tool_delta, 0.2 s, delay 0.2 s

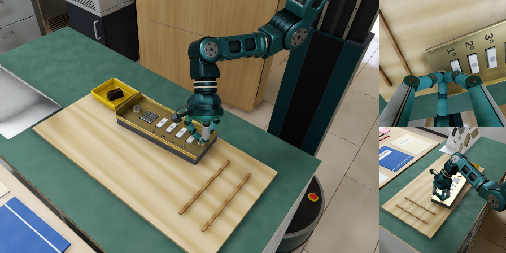R 61 671 639, 0 100 0, -11 0 99, 3, tips 0 -9 151, 9 5 151, -9 5 151. Base. Camera 1591, 3 70 71, 100 -4 0

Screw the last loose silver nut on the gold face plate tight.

R498501505500500575505t500497502i502501502m499501502 B500500500
